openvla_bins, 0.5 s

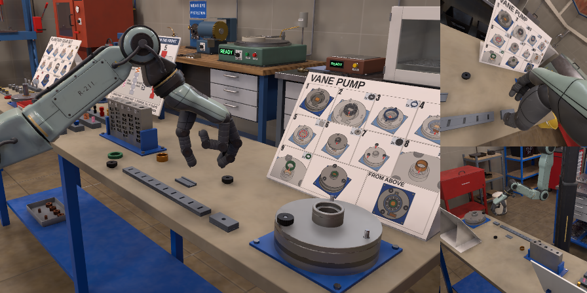R -27 24 888, 1 95 30, 100 -4 9, 43, tips 19 25 148, 31 87 150, 8 87 150, -13 49 80. Base. Camera 430, 0 -95 -31

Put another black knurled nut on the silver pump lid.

61 111 197 127 75 111 94 128 128 128 128 128 128 128 128 128 128 128 128 128 128 128
